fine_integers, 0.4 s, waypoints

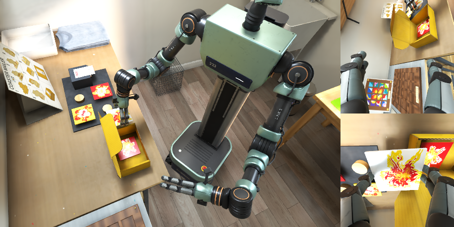R 488 -343 120, 23 -6 -97, 41 91 4, 102, tips 0 -60 146, 12 59 147, -12 59 148. L 627 97 262, 27 -90 -34, -47 19 -87, 126, tips 0 75 145, 12 -74 147, -12 -74 146. Base. Camera 853 191 1028, -49 -31 -82, -62 78 7
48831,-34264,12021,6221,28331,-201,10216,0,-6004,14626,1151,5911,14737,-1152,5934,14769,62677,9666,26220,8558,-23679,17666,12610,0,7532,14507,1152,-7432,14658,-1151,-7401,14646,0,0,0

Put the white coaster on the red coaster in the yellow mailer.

55934,-22148,11291,7272,28943,-620,8719,0,-3651,14676,1151,4012,14845,-1152,4238,14891,62673,9787,26193,8551,-23657,17685,12569,0,7499,14559,1151,-7422,14665,-1151,-7393,14667,7,-6,7
